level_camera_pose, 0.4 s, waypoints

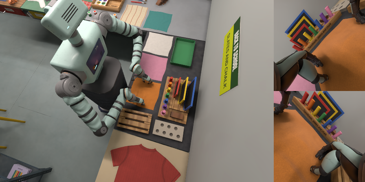R -36 1036 290, 3 100 -1, 95 -3 -31, 26, tips 12 16 104, 18 54 105, 4 56 105. L 25 1036 474, 1 100 -1, -95 1 31, 30, tips 12 -17 105, 17 -54 105, 3 -64 106. Base. Camera 1049, -6 93 36, 100 6 0
R491759323503600499595497469026t500500500i500500500m500500500 L506759368501600499405501531030t500500500i500500500m500500500 B500500500

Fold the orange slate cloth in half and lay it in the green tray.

R491760322503600498595497469019t501500500i500492500m500492500 L506760369501600499405501531025t500499500i500508500m500501500
